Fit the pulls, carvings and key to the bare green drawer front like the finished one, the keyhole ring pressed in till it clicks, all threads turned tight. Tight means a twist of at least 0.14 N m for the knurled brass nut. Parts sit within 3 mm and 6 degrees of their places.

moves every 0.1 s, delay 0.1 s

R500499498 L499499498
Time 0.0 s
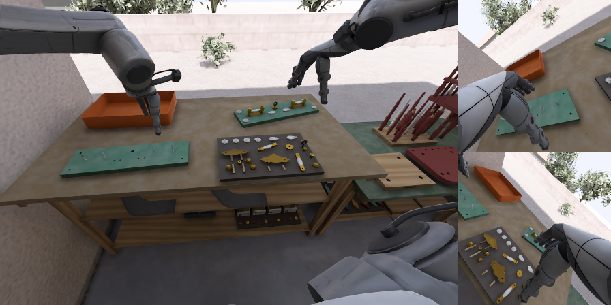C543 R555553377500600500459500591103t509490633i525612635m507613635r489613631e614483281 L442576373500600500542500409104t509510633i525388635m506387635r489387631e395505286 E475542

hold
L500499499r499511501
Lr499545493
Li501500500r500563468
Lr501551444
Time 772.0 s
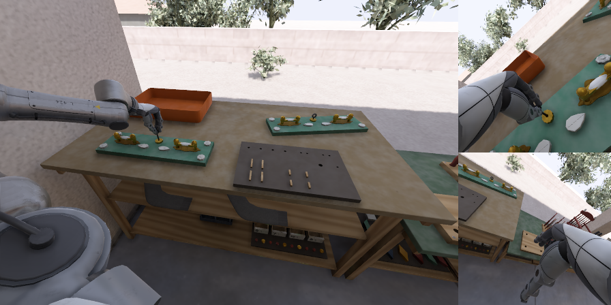C539 R652554270500600500549500587103t509490633i525612635m507613635r489613631e610484167 L423598412500599511469510406000t517457634i526441635m507443635r489453560e372522310 E529539

Lt497491497
L500500499t497491497
L500501499t497491497
L500502499t497491497
Lt496491497
L500502500t496491497
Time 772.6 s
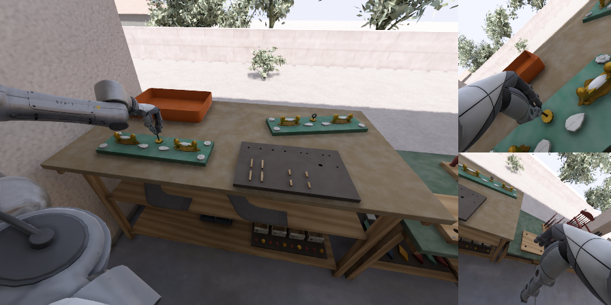C539 R652554270500600500549500587103t509490633i525612635m507613635r489613631e610484167 L423598412500599511469510406000t517457634i526441635m507443635r489453560e372522310 E529539

Lt496491497m500503498
L499502499t496491497
L499501498t496491497
Lt496491497
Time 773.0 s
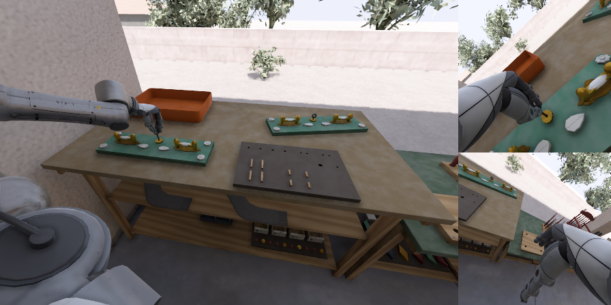C539 R652554270500600500549500587103t509490633i525612635m507613635r489613631e610484167 L423598412500599511469510406000t517457634i526441635m507443635r489453560e372522310 E529539

L499500499t496491497
L498499500t496491497
L499500500t496491497
L500499500t496491497
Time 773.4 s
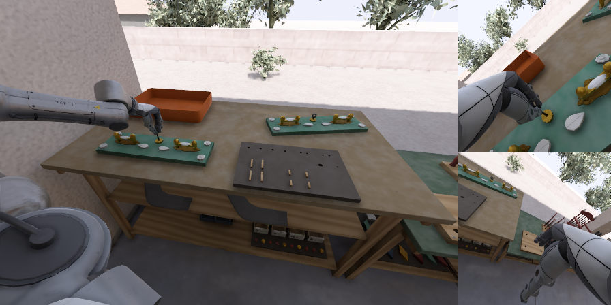C539 R652554270500600500549500587103t509490633i525612635m507613635r489613631e610484167 L422598412500599511469510406000t517457634i526441635m507443635r489453560e372522310 E529539

L501499500t496491497
L500500500t496491497
L500501500t496491497
L500502499t496491497
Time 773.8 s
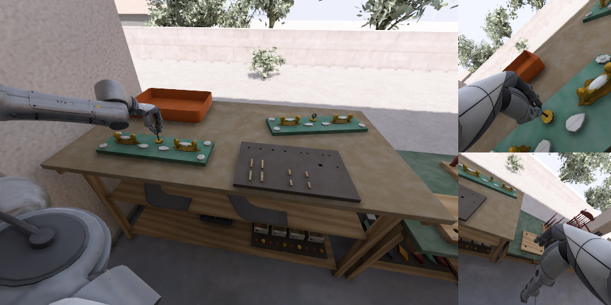C539 R652554270500600500549500587103t509490633i525612635m507613635r489613631e610484167 L423598412500599511469510406000t517457634i526441635m507443635r489453560e372522310 E529539

Lt496491497
L499502499t496491497
L499501500t496491497
L500500499t496491497
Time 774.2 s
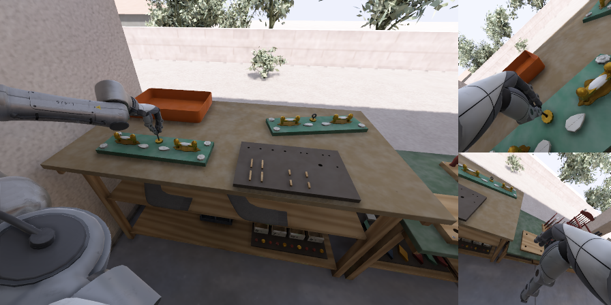C539 R652554270500600500549500587103t509490633i525612635m507613635r489613631e610484167 L423598412500599511469510406000t517457634i526441635m507443635r489453560e372522310 E529539

L501501499t496491497
L501500499t496491497
L501499497t496491497
L500500497t496491497
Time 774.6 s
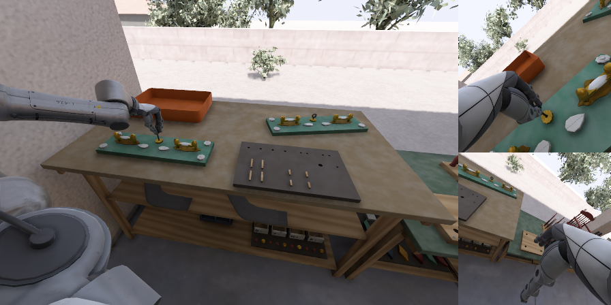C539 R652554270500600500549500587103t509490633i525612635m507613635r489613631e610484167 L423598412500599511469510405000t517457634i526441635m507443635r489453560e372522310 E529539

L499499498t496491497m500503499
Lt496491497
L499500499t496491497
L500501499t496491497
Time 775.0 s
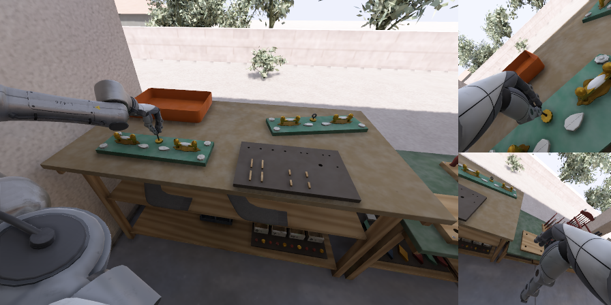C539 R652554270500600500549500587103t509490633i525612635m507613635r489613631e610484167 L423598411500599511469510406000t517457634i526441635m507443635r489453560e372522310 E529539

L500502499t496491497
Lt496491497
L499502500500500501500t496491497
Lt496491497
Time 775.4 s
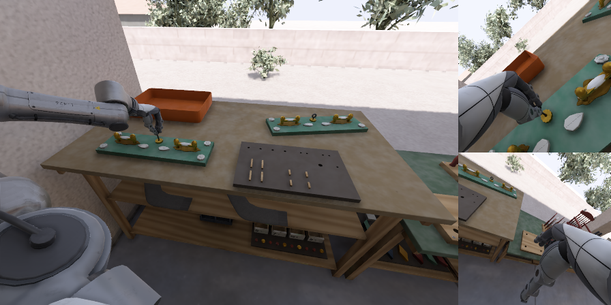C539 R652554270500600500549500587103t509490633i525612635m507613635r489613631e610484167 L423598412500599511469510406000t517457634i526441635m507443635r489453560e372522310 E529539

L499501499t496491497
L498501498t496491497
L498500499t496491497
L498499501t496491497
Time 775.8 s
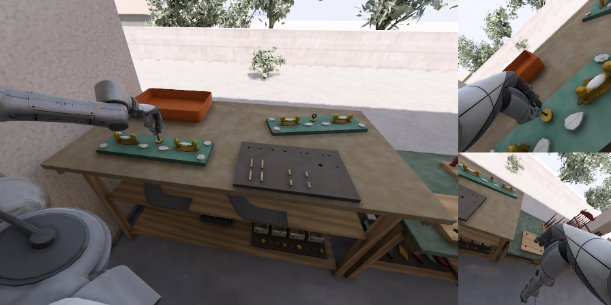C539 R652554270500600500549500587103t509490633i525612635m507613635r489613631e610484167 L422598411499599511469510406000t517457634i526441635m507443635r489453560e372522310 E529539

Lt496491497m499503499
Lt496491497
L500498499t496491497
L500499500t496491496
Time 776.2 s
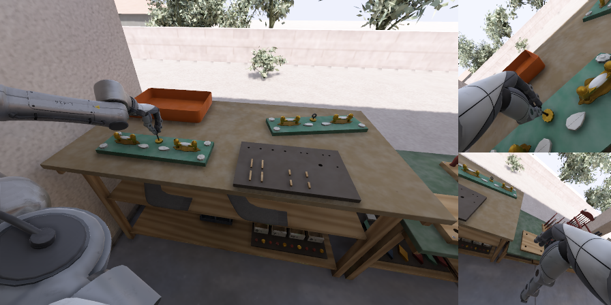C539 R652554270500600500549500587103t509490633i525612635m507613635r489613631e610484167 L422598412499599511469510406000t517457634i526441635m507443635r489453560e372522310 E529539

L500501500t496490496
L500502499t496491496
L500502499t496491497
L500503499t496491497
